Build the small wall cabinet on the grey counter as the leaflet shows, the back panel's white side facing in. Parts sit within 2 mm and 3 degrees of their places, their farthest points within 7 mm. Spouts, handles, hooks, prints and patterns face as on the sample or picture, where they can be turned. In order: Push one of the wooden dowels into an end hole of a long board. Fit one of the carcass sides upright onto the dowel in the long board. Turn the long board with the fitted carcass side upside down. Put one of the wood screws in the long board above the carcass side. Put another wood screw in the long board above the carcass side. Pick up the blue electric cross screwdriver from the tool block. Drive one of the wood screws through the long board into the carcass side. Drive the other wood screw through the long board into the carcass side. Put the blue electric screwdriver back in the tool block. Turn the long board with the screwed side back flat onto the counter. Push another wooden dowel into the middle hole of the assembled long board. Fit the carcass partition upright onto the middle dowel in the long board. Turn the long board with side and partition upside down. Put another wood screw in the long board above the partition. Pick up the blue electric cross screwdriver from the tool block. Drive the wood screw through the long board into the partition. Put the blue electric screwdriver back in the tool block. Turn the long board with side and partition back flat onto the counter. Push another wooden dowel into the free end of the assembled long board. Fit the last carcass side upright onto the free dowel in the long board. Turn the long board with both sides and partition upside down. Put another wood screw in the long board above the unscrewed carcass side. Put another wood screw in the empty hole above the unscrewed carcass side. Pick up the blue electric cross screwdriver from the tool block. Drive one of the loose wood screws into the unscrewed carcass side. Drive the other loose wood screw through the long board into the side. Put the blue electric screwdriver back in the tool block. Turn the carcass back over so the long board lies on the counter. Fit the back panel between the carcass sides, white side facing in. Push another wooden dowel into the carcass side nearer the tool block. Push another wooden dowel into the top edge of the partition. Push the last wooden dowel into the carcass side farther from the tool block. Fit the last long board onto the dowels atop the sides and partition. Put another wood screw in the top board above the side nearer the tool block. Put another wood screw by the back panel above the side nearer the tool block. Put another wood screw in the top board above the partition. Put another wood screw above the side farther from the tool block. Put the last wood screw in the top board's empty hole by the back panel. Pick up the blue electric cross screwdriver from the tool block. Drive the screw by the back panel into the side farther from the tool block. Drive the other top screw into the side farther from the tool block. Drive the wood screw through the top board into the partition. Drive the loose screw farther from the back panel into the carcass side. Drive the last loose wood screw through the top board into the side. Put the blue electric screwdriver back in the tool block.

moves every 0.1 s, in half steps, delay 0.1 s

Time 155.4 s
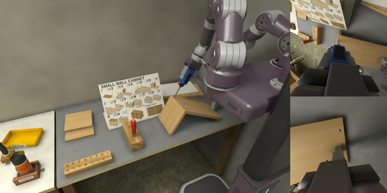C535 R616705505477597492590525536000e634582498 L559641497457589483581546536046e578533467

hold
L486526493
hold
hold
hold
L486524493
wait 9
R501498498 L490520494
R500488498 L493512496
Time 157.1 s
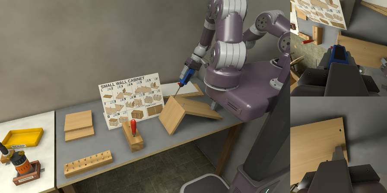C535 R616705505477597492590525536000e634582498 L559641497457589483581546536046e578533467

R496472501 L500500498
R494458508 L506484500
R486456526 L513462503
R481462546 L518442506
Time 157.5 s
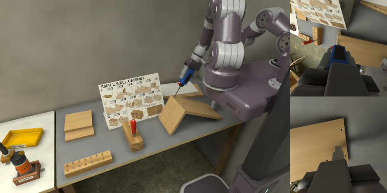C535 R615700506478597492590524536000e633577499 L559640497458589483582546534046e579532466

R474476562500498500500 L517438502
R469486572 L511444501
R472494559 L502456501
R480496542 L500470498
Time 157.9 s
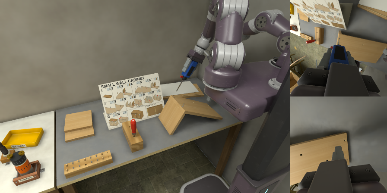C535 R610694519478597491590524536000e630572507 L562628498458589484583545534046e580524462

R489496521 L499484496
hold
L501496496
hold
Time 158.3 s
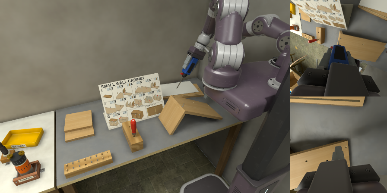C535 R607694525478597491590524536000e629572510 L562624498458589484583545534046e580521460

B499500500
B491499500
B476499500
B461499500
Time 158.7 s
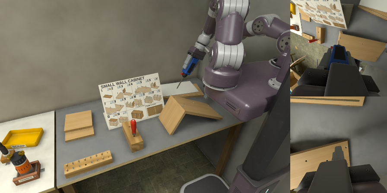C535 R608694524478597491590524536000e629572509 L563624498458589484583545534046e581521459

B454499500
B456498500
B467499500
B484499500
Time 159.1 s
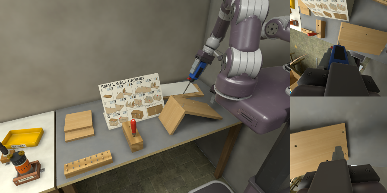C535 R616693506478597492590524537000e637572492 L571623479458589485582545534046e588520442

hold
hold
hold
hold
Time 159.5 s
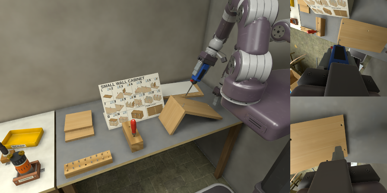C535 R617694504478597491590524536000e639573489 L572624478458589484583545534046e590522440

hold
hold
hold
hold
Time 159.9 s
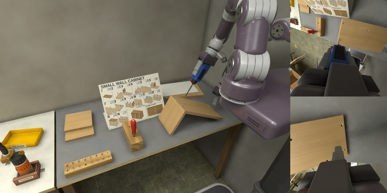C535 R618693503478597492590524536000e639572489 L573623476458589484583545534046e590521439

hold
R500500500 L501498498502494501500
R503498497 L504496493505488503500
L506496490509480504500
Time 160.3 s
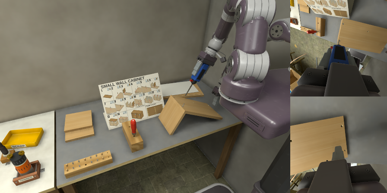C535 R617694504478597491590524536000e639572489 L572624478458589484582545536046e590521440

R503498497 L506498492513474503500
L507502494516466504500
L507502494516462506500
L509502494514466505500
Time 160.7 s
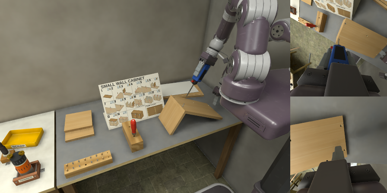C535 R618694504478597491590524536000e639573489 L574624476459590483572543555046e590522439

L507500494511474503500
L505498495507482502500
L503496495504490501500
Le504488517
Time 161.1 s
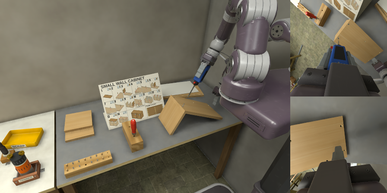C535 R618694504478597491590524536000e639573489 L575625476460590482557540572046e591522439

hold
Le504492516
hold
hold
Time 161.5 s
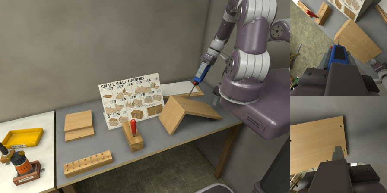C535 R618694504478597491590524536000e639573489 L575625476460590482556539573046e591522440

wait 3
R501498496 L501498496
hold
hold
L499496496
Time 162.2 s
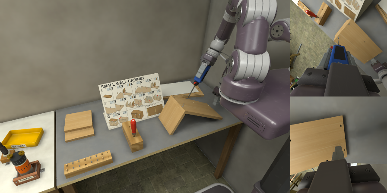C535 R618694504478597491590524536000e639573489 L575625475460590482556539573046e591521439

Le503492514
hold
hold
R498512499500502502500 L499502496
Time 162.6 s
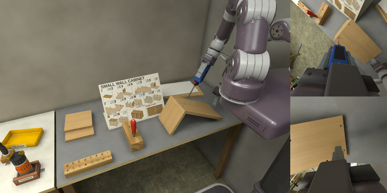C535 R618694504478597491590524536000e639573489 L575625475460590482556539573046e591521440

R494526500 L497504495
R492536500 L497504495
R490540501 L497504495
R494534500500500500500 L497502497
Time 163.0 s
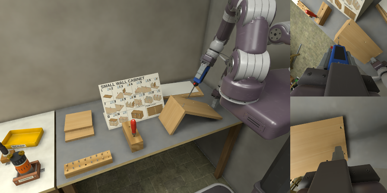C535 R616700504477597491590524536000e639578488 L574626475460590482556539573046e591521440

R498526499
R500514498
R500510498
hold
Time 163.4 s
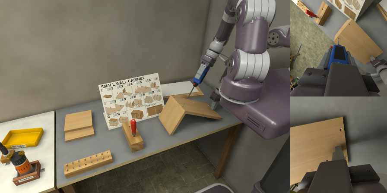C535 R616705505477597491590525536000e639585488 L574627475460590482556539573046e591522441

hold
hold
hold
hold
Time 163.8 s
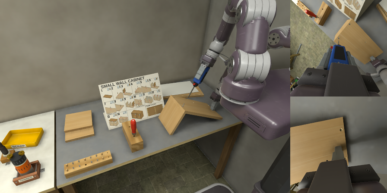C535 R616705505477597491590525536000e639585488 L574627475460590482556539573046e591522441

L500498500
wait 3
L495506497
L491514496
L486520495
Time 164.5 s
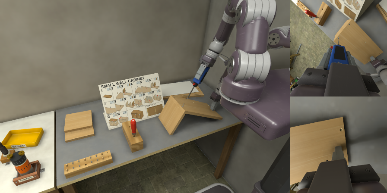C535 R616705505477597491590525536000e639585488 L574627475460590482556539573046e590522441

L486522495
L488522495
L488520495
L490516494
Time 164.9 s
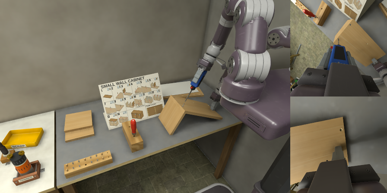C535 R616705505477597491590525536000e639585488 L571633474460590482556539573046e589526443

L493512498
L493514496
L490518494
L488518493
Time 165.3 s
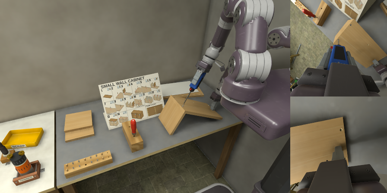C535 R616705505476597491590525536000e639585488 L570635474459590482555540573046e588527444

L485520491
hold
hold
L483520490
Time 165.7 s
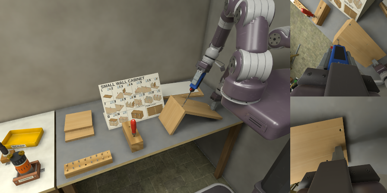C535 R616705505476597491590526536000e639585488 L570635474460590483556539574046e588527444

L483522490
hold
L483520492
hold
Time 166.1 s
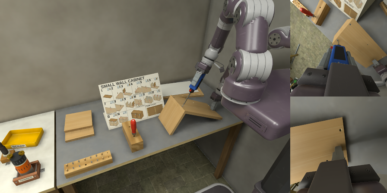C535 R616705505476597491590525536000e639585488 L569637474461590483556538574046e588528444

hold
L497498497499500502500
L501496496
hold
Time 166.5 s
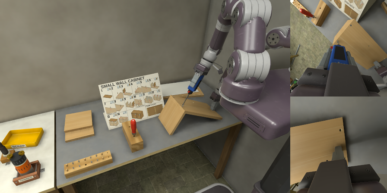C535 R616705505477597491590525536000e639585488 L568639473460590483556539573046e587529445

hold
L508484500
L515470502
L517460504
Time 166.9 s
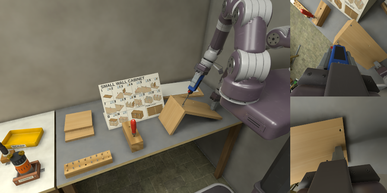C535 R616705505477597491590525536000e639585488 L569636474459590483556539573046e589527444

L518456506
L517462508
L513474503
L507484502
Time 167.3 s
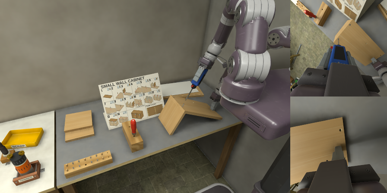C535 R616705505477597491590525536000e639585488 L572629475459590482556540573046e590524442

hold
hold
L500498498
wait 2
L497506497
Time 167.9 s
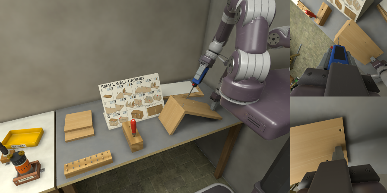C535 R616705505477597491590525536000e639585488 L573627475459590482556540573046e590523441

L493514496
L490520492
L490522492
L490522492
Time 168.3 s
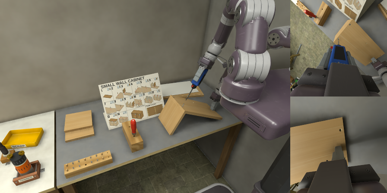C535 R616705505477597491590525536000e639585488 L572631474459590482555540573046e590524442

L492518492
L492514494
L493512496
L493512496
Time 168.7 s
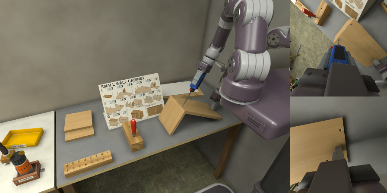C535 R616705505477597491590525536000e639585488 L570635473459590482556540573046e589527443

Re500506500 L492516494e497506511
L490516494
L489514497
L490514494
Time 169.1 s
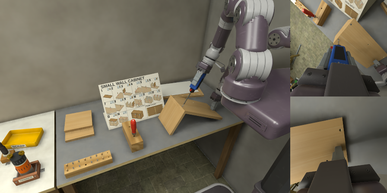C535 R616705505476597491590525536000e639585488 L570636473459589482555540573046e589527445

L490514492
L490516492
hold
hold
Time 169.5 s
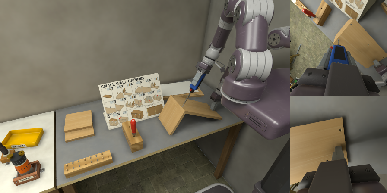C535 R616705505476597491590525536000e639585488 L570636473459589482555540573046e589527445

L488518493
hold
hold
hold
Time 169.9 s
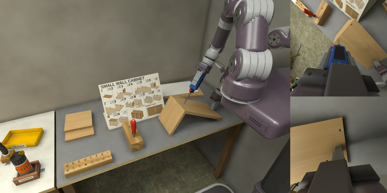C535 R616705505476597491590525536000e639585488 L570636473459589482554540573046e588527445

hold
hold
hold
hold
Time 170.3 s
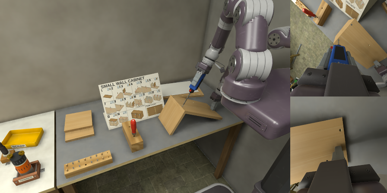C535 R616705505476597491590525536000e639585488 L569636473459589482554540574046e588528445

L490520494
L488524493
L486524493
L486524493
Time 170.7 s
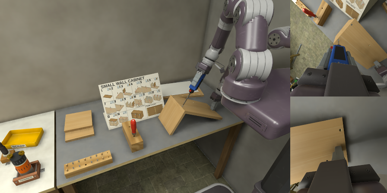C535 R616705505476597491590525536000e639585488 L569637473458589481554541574046e588528445

hold
L486524493
hold
hold
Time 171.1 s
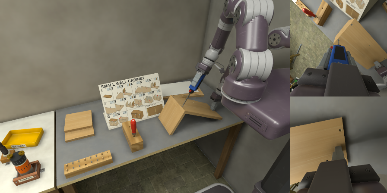C535 R616705505476597491590525536000e639586488 L569637473458589481554541574046e588528446

L486524493
hold
hold
L486524493
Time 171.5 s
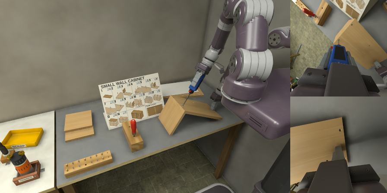C535 R616705505476597491590525536000e639586488 L569637473458589481554541574046e588529446

hold
hold
L488524493
hold
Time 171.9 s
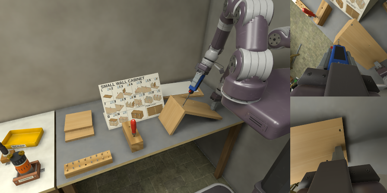C535 R616705505476597491590525536000e639586488 L569638473458589481554541574046e588529446

L486524493
hold
hold
L488524493
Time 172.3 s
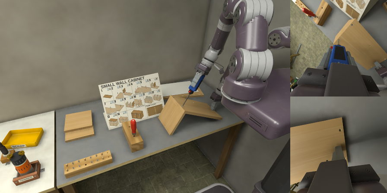C535 R616705505476597491590525536000e639585488 L569638473458589481554541574046e588529446

hold
L488524493
hold
L486524493
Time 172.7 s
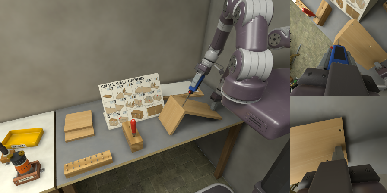C535 R616705505476597491590525536000e639585488 L569638473458589481554541574046e588529446

hold
hold
hold
L488524493
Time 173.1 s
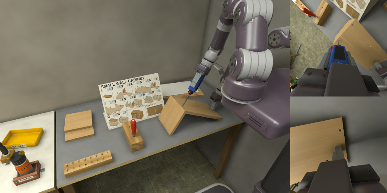C535 R616705505476597491590525536000e639585488 L568639473458589481554541574046e588529446

L487524491
hold
L486524493
L486524493
